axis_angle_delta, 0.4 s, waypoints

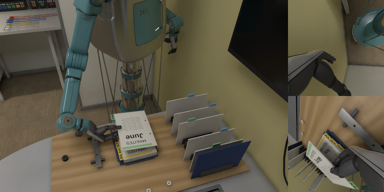R 258 -371 851, 57 81 15, 15 7 -99, 0, tips 15 40 124, 21 54 124, 4 54 125. L 15 318 888, -80 14 -59, -60 -29 74, 96, tips 15 12 123, 21 -106 124, 4 -106 125. Base. Camera 728 -795 1592, -47 59 -66, 77 63 2

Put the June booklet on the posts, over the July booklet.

right position: -0.1 0.0 -1.1; rotation: 0.11 0.19 0.97 1.4; thumb: 0.0 1.5 -0.6; index: -0.1 -0.8 -0.3; middle: 0.0 -0.4 -0.2
left position: 0.0 0.0 0.0
base: 0.0 0.0 0.0
